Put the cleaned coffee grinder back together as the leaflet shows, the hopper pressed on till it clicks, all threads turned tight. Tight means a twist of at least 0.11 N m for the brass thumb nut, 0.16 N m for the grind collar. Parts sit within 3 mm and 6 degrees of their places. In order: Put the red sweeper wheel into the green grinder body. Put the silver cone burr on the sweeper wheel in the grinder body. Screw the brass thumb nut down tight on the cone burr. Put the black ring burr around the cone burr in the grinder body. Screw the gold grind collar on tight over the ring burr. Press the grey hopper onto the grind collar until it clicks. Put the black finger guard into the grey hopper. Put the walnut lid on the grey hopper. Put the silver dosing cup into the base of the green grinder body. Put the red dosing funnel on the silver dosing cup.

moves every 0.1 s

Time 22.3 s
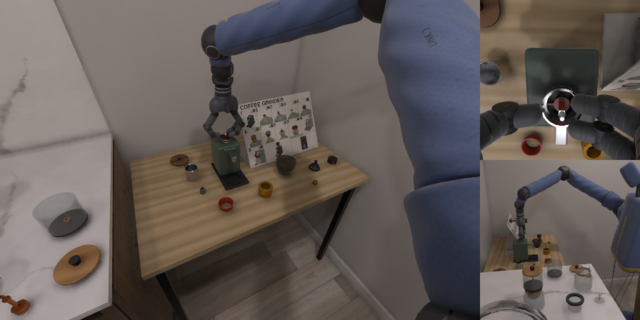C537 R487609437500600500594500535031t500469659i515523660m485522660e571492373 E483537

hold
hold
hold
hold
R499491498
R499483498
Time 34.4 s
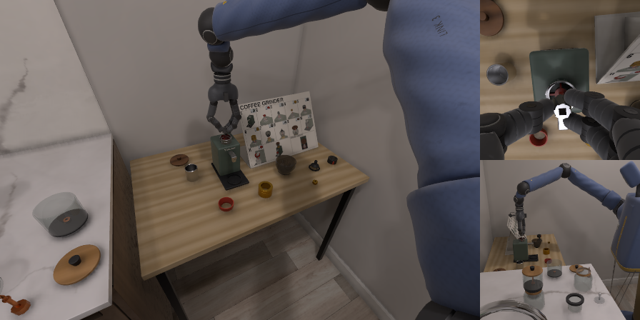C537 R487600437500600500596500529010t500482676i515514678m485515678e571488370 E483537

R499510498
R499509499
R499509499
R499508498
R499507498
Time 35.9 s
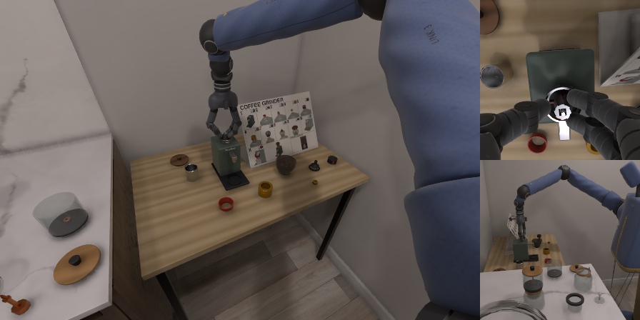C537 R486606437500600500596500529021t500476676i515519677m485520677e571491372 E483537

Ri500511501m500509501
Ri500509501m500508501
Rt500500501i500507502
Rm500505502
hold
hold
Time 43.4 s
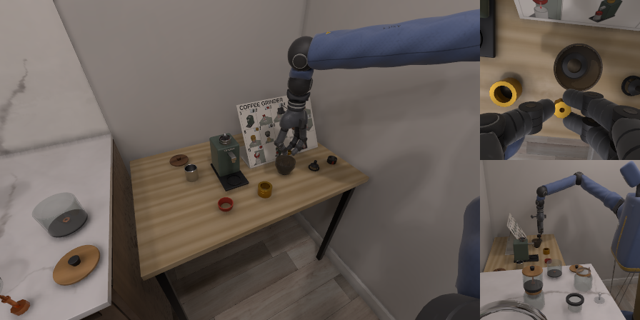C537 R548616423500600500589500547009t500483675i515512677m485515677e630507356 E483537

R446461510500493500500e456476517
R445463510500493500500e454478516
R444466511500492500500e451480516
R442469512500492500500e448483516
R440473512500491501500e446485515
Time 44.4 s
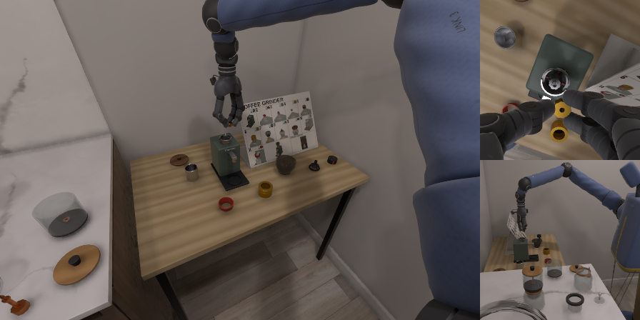C537 R489593436501600499571500571009t500483675i515512677m485515677e573485368 E483537

R490516501e490505505
R500512500
hold
R500499498500500500500
Rt500514495i500489496m500487495
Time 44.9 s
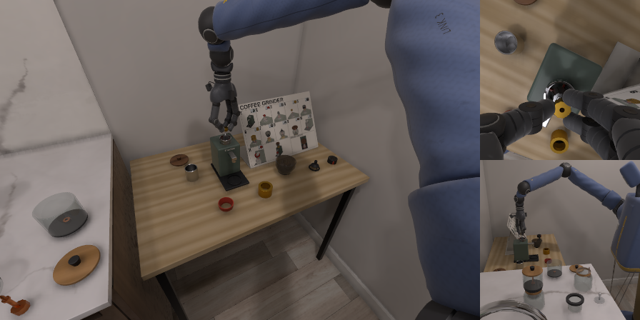C537 R487598437500600500569500572009t500483675i515512677m485515677e570486369 E483537

hold
hold
R499504498
R498509497
R498511498
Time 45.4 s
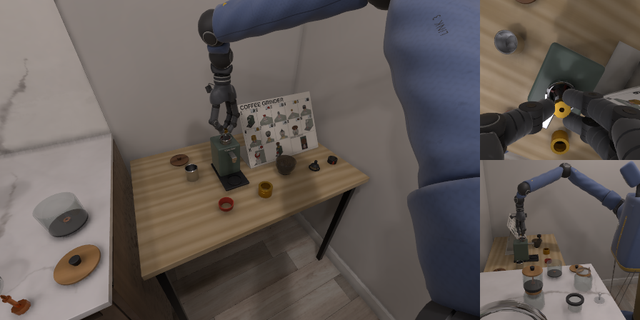C537 R486601436500600500569500572009t500483676i515512677m485515677e570487370 E483537

R499508499
R500504498
hold
hold
R499501499500518500500
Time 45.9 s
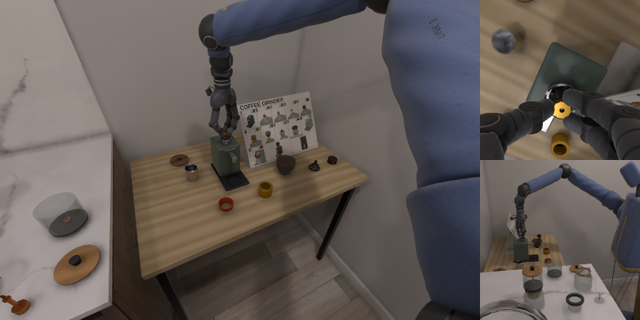C537 R486603436500600500569500572008t500483676i515512677m485514677e571488371 E483537

R499501499500536500500
R499501500500546500500
R499501500500550500500
R500500500500551500500e503516508
R500501500500550500500
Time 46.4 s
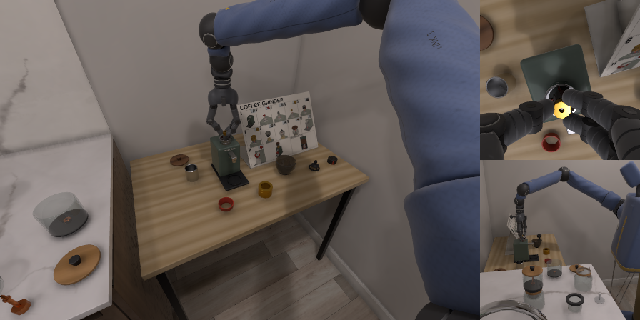C537 R486603437500600500600500501008t500482676i515512677m485514677e574495374 E483537

R500501500500550500500
R500500500500550500500
R500501500500550500500e502514506
R500500499500550500500
R500500499500550500500
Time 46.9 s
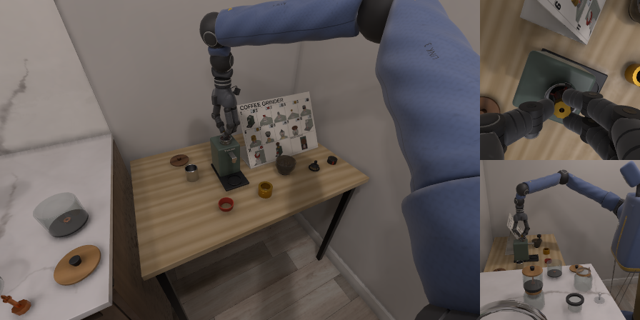C537 R487603437500600500561500421008t500482676i515512677m485514677e576502377 E483537

R501501499500550500500
R501500499500550500500e502512504
R500500499500549500500e498500500
R500500499500546500500e497497499
R500500498500544500500
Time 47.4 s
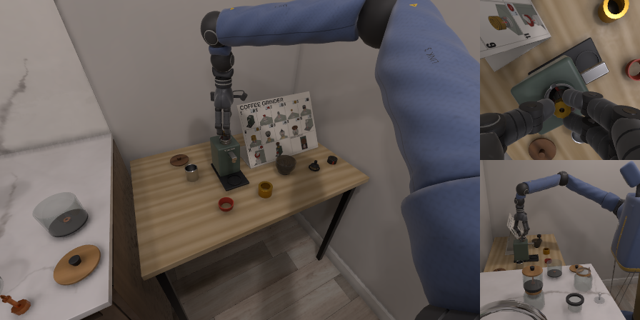C537 R487603437500600500477500403008t500483676i515512677m485515677e577503377 E483537

R500501499500544500500
R500501499499544500500e498501501
R500500498500545500500e497495499
R500500498500548500500
R500501498500549500500e501510504
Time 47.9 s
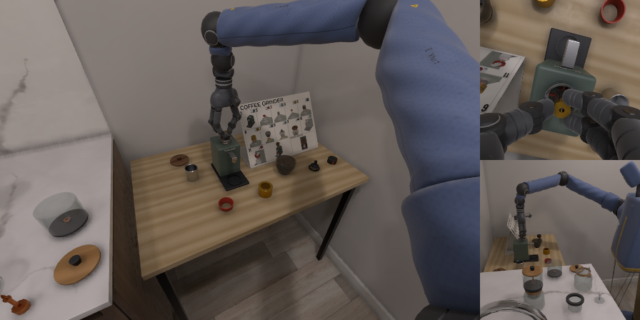C537 R488603437500600500409500459008t500483676i515512677m485515677e578505378 E483537

R500501498500547500500e497498500
R499500498500545500500
R499500498500545500500e499507503
R499501498499544500500e499505502
R499501498500544500500e495494499
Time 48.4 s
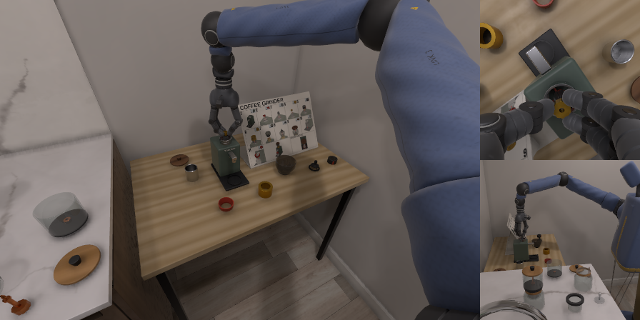C537 R487603436500600500405500532008t500483676i515512677m485514677e578505377 E483537

R499501498500544500500e493482494
R499501498500543500500t500512495i500491496m500490496e491480493
R499501498500530500500t500505498i500496498m500496498e493488496
R499501499500514500500t500499500i500501500m500501500e495494498
Rt500498500i500502500m500502500
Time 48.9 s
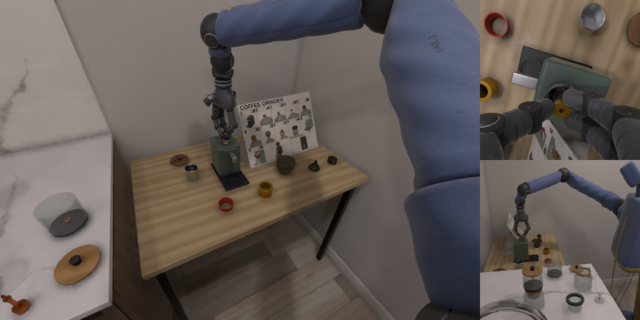C537 R487603436500600500440500580010t500481676i515513677m485515677e575496374 E483537

R500500498500501500500t500497500i500503500m500503500
Rt500497500i500504500m500504500
Rt500495500i500509501m500505501
Rt500497500i500510501m500505501
hold
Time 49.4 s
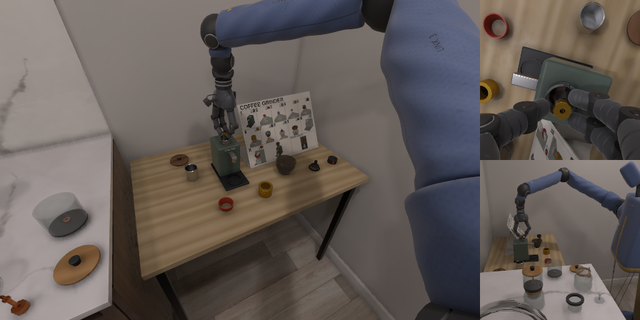C537 R487603436500600500441500581023t500476676i515521678m485521677e575496374 E483537

Ri500502500
hold
R499498499500493500500
R499496500500477500500i500499500
R499494500500463500500e490484494
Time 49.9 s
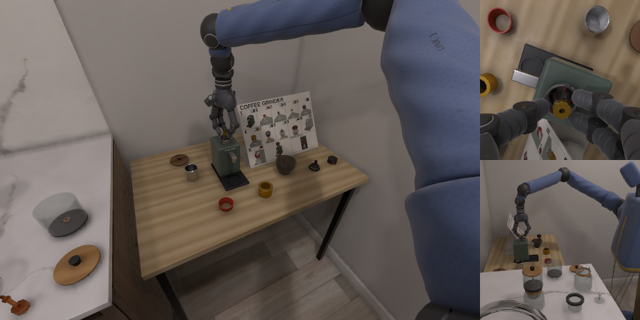C537 R487603436500600500429500571025t500476676i515523678m485523678e575495374 E483537

R500496500500454500500e488479491
R499497499501450500500e489482492
R500499499501449500500
R500498500500449500500
R500499499500449500500e489487494
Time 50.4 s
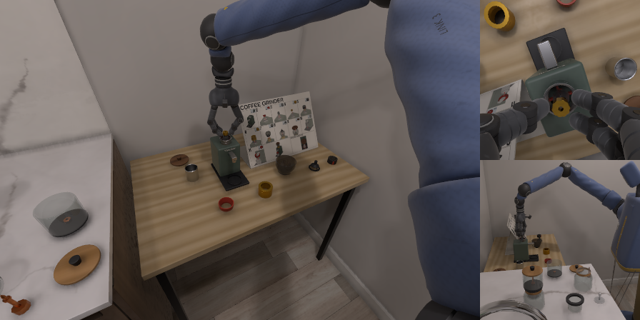C537 R487602437500600499402500479025t500476676i515523678m485523678e569483368 E483537

R499499499501449500500
R499498498501448500500
R499499498500448500500e486487493
R499498500500448500500
R499498499500448500500e484486491
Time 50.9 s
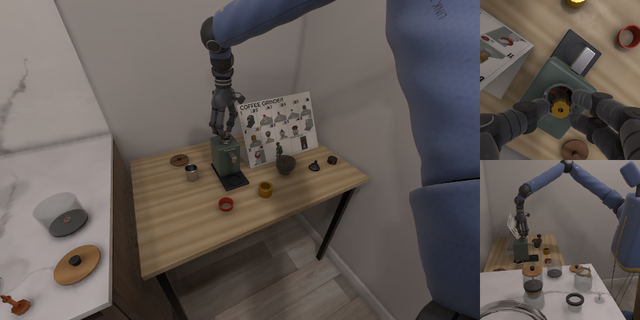C537 R487602437500600500453500412025t500476676i515523678m485523678e564476364 E483537

R499498499500448500500
R499499498500449500500
R499499499501451501500e491493496
R499499498501451501500e496499500
R500498498500451500500e499503502
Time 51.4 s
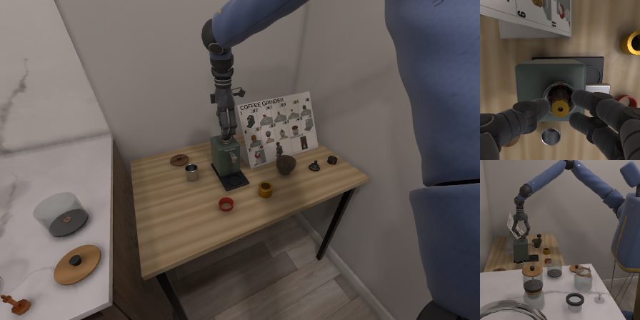C537 R487602437500600500544500410025t500476676i515523678m485523678e558470360 E483537

R499498499500451500500e499504503
R499498499500451500500e499503503
R499499498500451500500e499503502
R499499498500451500500e499503502
R499498498500451500500e499503502
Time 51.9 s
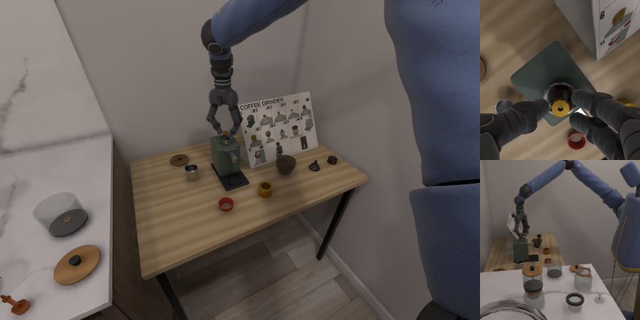C537 R487602437500600500598500480025t500476676i515523678m485523678e558470360 E483537

R499498498500451501500e500503502
R500499498500451501500t500502500i500497500m500497500e500503502
R500498499501452500500t500503500i500496500m500496500e500503503
R500498498501454500500i500496500m500496500e499504503
R499499498500470500500t500503500i500496500m500496500
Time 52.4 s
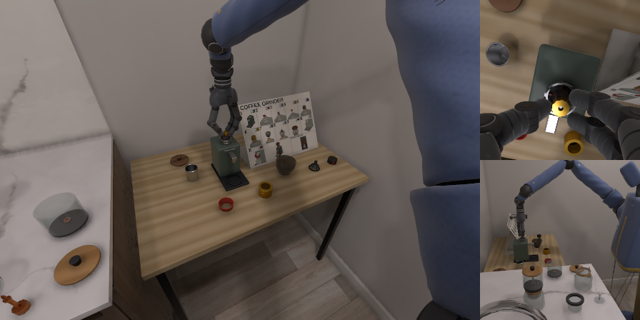C537 R487602436500600500573500568018t500479676i515519678m485519678e558469360 E483537

R499499499500488500500t500503500i500496500m500496500
R499498499t500503500i500496500m500496500
Rt500499500i500496500m500496500
Ri500496500m500496500
Ri500501500m500496500
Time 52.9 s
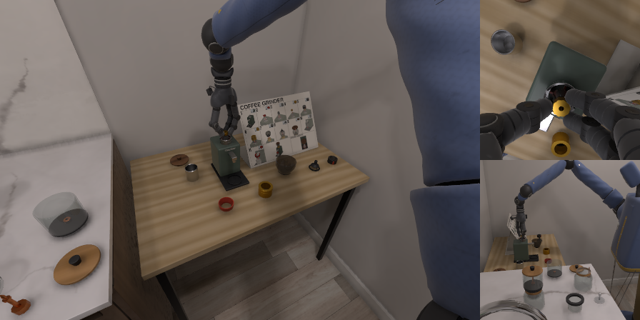C537 R487602437500600500570500571013t500479676i515515678m485514678e558469359 E483537

R499499499500502500500i500501500m500495500e502507506
R499499498500516500500t500504499i500496499m500497499e509515512
R499501499500533500500t500508497i500492497m500494497
R499501499500545500500t500511496i500490497m500492496
R499500499500551500500t500512496i500491497m500491496
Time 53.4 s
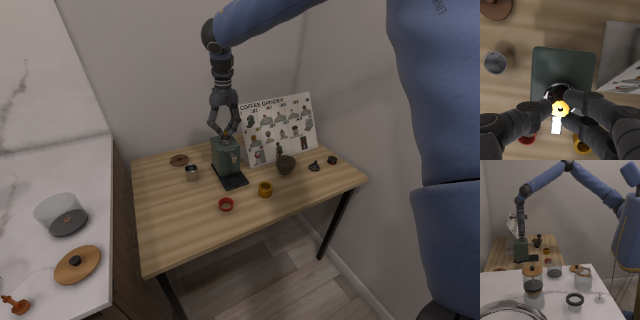C537 R487603437500600500593500537010t500480675i515513677m485512678e563475364 E483537

R499500499500553499500t500514495i500490496m500490495
R499499499500552499500t500515494i500489495m500488495
R499500499500551500500e507519511
R500499499500551500500
R500499499500551500500
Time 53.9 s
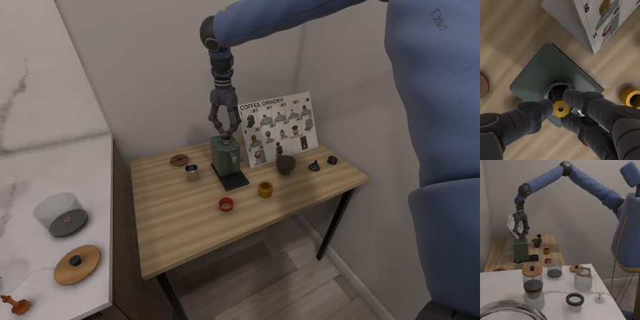C537 R487603437500600500583500445009t500481675i515513677m485512677e569484369 E483537

R500499499500552500500
R500499499500552500500e505517509
R500499499499551500500
R500499499499551500500
R500499499500550500500e503516507
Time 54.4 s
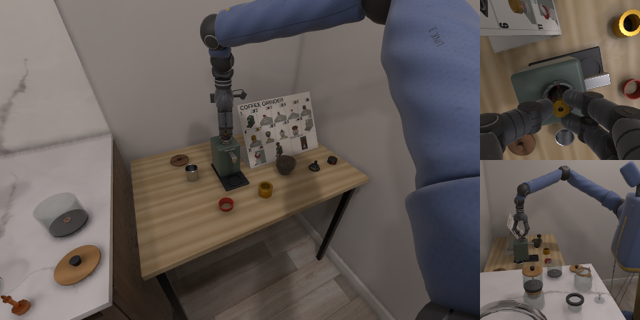C537 R487603437500600500503500400009t500481675i515513677m485512677e574493373 E483537

R500499498500550499500
R500499498500549499500
R500499498500549500500e502515507
R500499498500549500500
R500499498500549500500
